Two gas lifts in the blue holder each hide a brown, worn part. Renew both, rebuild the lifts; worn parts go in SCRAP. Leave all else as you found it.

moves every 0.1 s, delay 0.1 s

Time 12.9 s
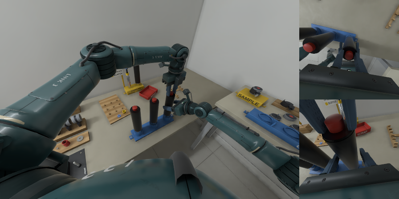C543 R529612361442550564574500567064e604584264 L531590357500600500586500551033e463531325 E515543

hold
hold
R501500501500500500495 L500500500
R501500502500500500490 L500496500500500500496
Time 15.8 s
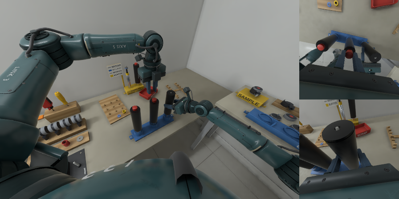C543 R529609361442550564574500567048e604583264 L502577345501600501586499551023e431523324 E515543

R501491500 L491500495499500501500
R501482500 L496500498
R500471500
R500461500e507484507
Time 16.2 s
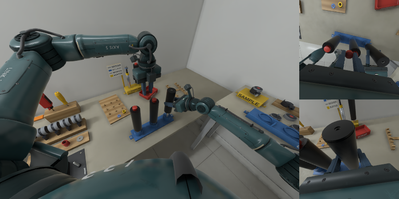C543 R529604361442550564574500567048e605581264 L498577344500600500586500551023e426524322 E515543

R500454500e507480509
R500452500e506480510
R500451500e504480511
R501450501e503479511
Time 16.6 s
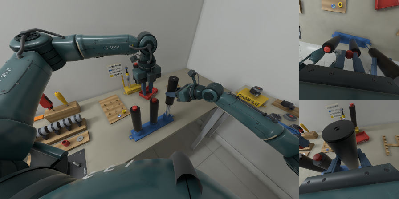C543 R529584360442551564574500567048e608574268 L498577344500600500586500551023e426523322 E515543

R500453500e502479510
R499458500e500481510
R499468500e500486507
R500478500e500490505
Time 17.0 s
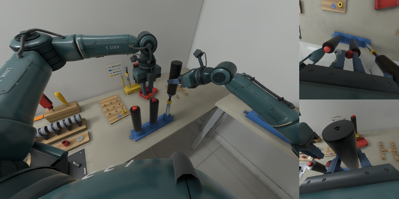C543 R529565360442550564574500567049e608565273 L498577344500600500586500551023e426524323 E515543

R500488500e500495502
Re500498501
hold
R501500500
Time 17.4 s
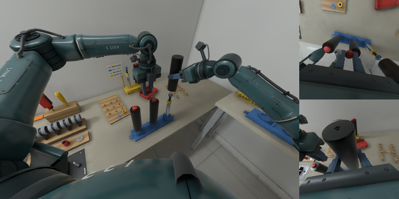C543 R528560360442550564574500567048e608562275 L498577344500600500586500551023e426524323 E515543

hold
hold
hold
R500508500
R500518499
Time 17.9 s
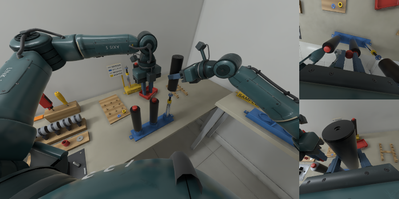C543 R529561361442550564574500567048e608562274 L498577344500600500586500551023e426523322 E515543

R500523499500500501500
R500523499
R500529499
R500537499 L502500500
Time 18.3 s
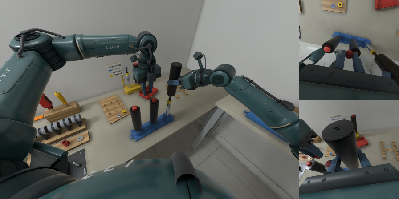C543 R529570361441550564574500567048e608567272 L498577344500600500586500551023e426523322 E515543

R500545499 L511499504e511496502
R500549499 L522498509
R501549499 L534497514
R500545499 L542496518
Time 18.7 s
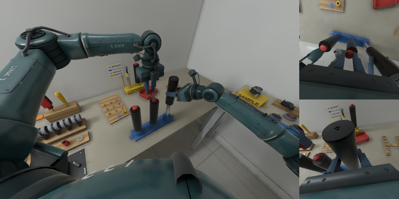C543 R529589361442550564574500567048e607575267 L503576346500600500586500551023e431522324 E515543

R500534499 L546495519
R500525499 L546496519
R501516500 L538498516
R500512499 L528500512
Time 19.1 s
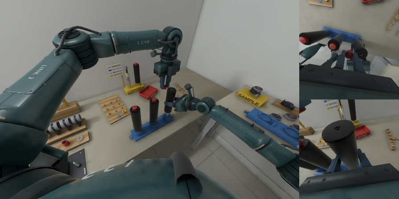C543 R529605361442550564574500567048e605582264 L520575353499600499586501551023e453523325 E515543

R500505499e501499500 L516505507
L507509503
L502507501
hold
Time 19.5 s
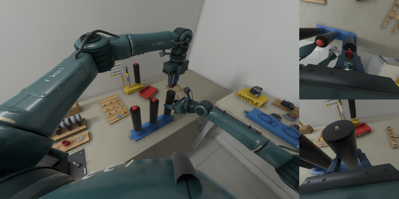C543 R529609360442550564574500567048e605582264 L531577357500600500586501551023e463525324 E515543

hold
hold
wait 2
R500503500 L500506500
R500507500 L500512500
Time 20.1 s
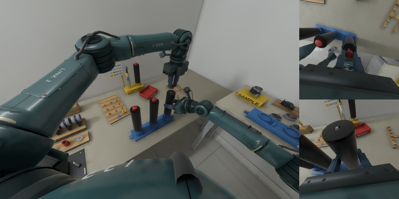C543 R529609360442550564574500567048e605582264 L531577357500600500586500551023e463525324 E515543

R500508500 L500514499
R500504500 L500512499
R500502499 L500510499
L500509500
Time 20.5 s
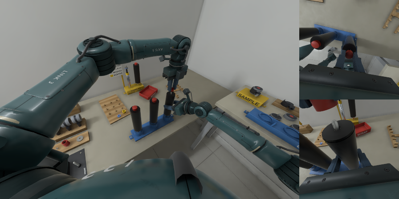C543 R529612361442550564574500567049e604583264 L531582357500600500586500551023e463528325 E515543

L500508500
L500508500
hold
hold
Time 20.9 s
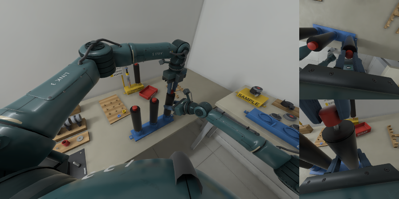C543 R529612361442550564574500567048e604583264 L531586357500600500586500551023e463530325 E515543

hold
R501501500500500500521 L500505500
L500510500
R500500500 L500512500
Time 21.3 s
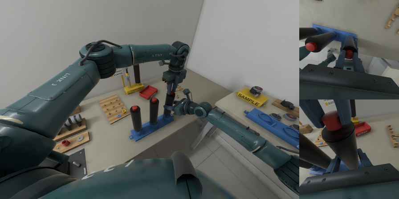C543 R529612361442550564574500567052e604583264 L531588357500600500586500551023e463530325 E515543

L499513500
L499514500
hold
hold
hold
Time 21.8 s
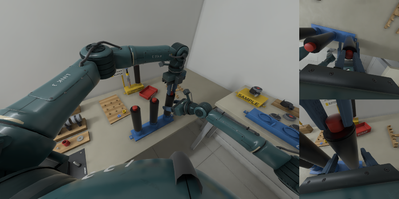C543 R529612361442550564574500567069e604583264 L531588358501600501586499551023e463531326 E515543

hold
R501501502
R501501503
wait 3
L499509500
L499505500
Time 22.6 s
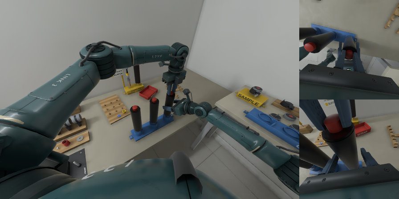C543 R529612361442550564574500567069e604583265 L531588358501600501586499551023e463531326 E515543

L500501500
R500500500 L500498500
L500497500
hold
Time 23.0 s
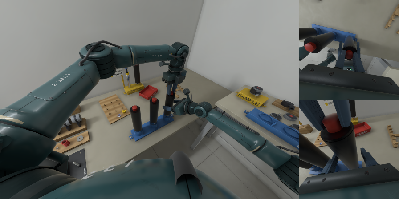C543 R529612361442550564574500567069e604583264 L531588357500600500586500551023e462531325 E515543

hold
R508500491 L500499500
R516500481 L500500500500500500513
R523500474
R523500472 L499499499
